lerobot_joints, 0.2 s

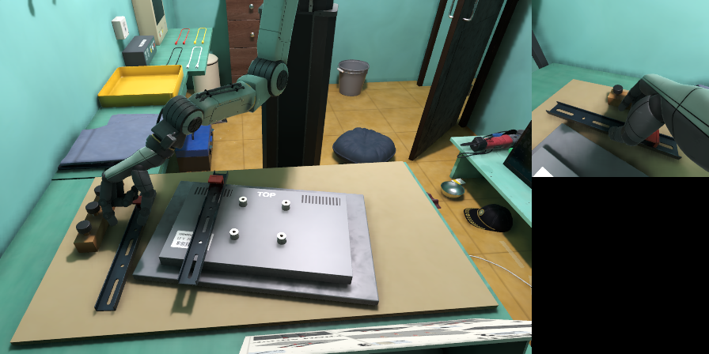R joints 22 12 89 -19 -55 69, 672 -272 58, 52 8 -85, 23 -97 5, 25, tips 19 26 149, 20 87 150, 8 52 90, -13 49 80. Torso joints 684. Base. Camera 1128 142 595, -76 -16 -62, -20 98 -1
{"j1.pos": 22.3, "j2.pos": 11.7, "j3.pos": 89.4, "j4.pos": -19.2, "j5.pos": -54.9, "j6.pos": 69.0, "grip.pos": 22, "thumb_x.pos": 19.1, "thumb_y.pos": 25.5, "thumb_z.pos": 148.6, "index_x.pos": 19.8, "index_y.pos": 86.9, "index_z.pos": 150.3, "middle_x.pos": 7.9, "middle_y.pos": 52.5, "middle_z.pos": 89.8, "ring_x.pos": -13.2, "ring_y.pos": 48.5, "ring_z.pos": 80.1, "t1.pos": 683.6, "forward.pos": 0.0, "left.pos": 0.0, "turn_left.pos": 0.0}

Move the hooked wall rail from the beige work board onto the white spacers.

{"j1.pos": 23.0, "j2.pos": 11.5, "j3.pos": 90.5, "j4.pos": -16.2, "j5.pos": -56.7, "j6.pos": 67.3, "grip.pos": 22, "thumb_x.pos": 19.2, "thumb_y.pos": 25.2, "thumb_z.pos": 148.6, "index_x.pos": 19.6, "index_y.pos": 87.1, "index_z.pos": 150.2, "middle_x.pos": 7.8, "middle_y.pos": 52.5, "middle_z.pos": 89.2, "ring_x.pos": -13.2, "ring_y.pos": 48.5, "ring_z.pos": 80.2, "t1.pos": 683.6, "forward.pos": 0.1, "left.pos": 0.0, "turn_left.pos": 0.0}
